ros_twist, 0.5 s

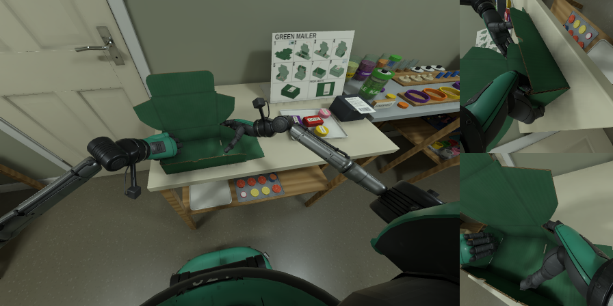R 518 -71 54, -17 81 -55, 98 8 -19, 96, tips 15 -15 120, 20 120 114, 4 122 114, -12 121 112, -27 114 95. L 511 128 31, 60 16 -79, -19 98 6, 26, tips 15 -27 123, 21 -68 125, 4 -68 125, -12 -64 121, -27 -66 109. Base. Head -11 45. Camera 138 -16 476, 59 -14 -79, -19 -98 3

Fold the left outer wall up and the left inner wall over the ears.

right_twist: {linear: {x: -0.001, y: 0.001, z: 0.013}, angular: {x: 0.00, y: 0.17, z: -0.02}}
right_gripper: {position: 0.096}
right_thumb: {thumb_x: 0.000, thumb_y: -0.032, thumb_z: -0.014}
right_index: {index_x: 0.002, index_y: 0.016, index_z: -0.005}
right_middle: {middle_x: 0.000, middle_y: 0.005, middle_z: 0.001}
right_ring: {ring_x: 0.000, ring_y: 0.005, ring_z: -0.002}
right_little: {little_x: -0.001, little_y: 0.007, little_z: -0.007}
left_twist: {linear: {x: 0.000, y: 0.000, z: 0.000}, angular: {x: 0.00, y: 0.00, z: 0.00}}
left_gripper: {position: 0.028}
left_thumb: {thumb_x: -0.001, thumb_y: 0.004, thumb_z: 0.002}
left_index: {index_x: 0.000, index_y: -0.004, index_z: 0.000}
left_middle: {middle_x: 0.000, middle_y: 0.000, middle_z: 0.000}
left_ring: {ring_x: 0.000, ring_y: 0.000, ring_z: 0.000}
left_little: {little_x: 0.000, little_y: 0.000, little_z: 0.000}
cmd_vel: {linear: {x: 0.000, y: 0.000}, angular: {z: 0.000}}
head: {pan: 0.00, tilt: 0.00}
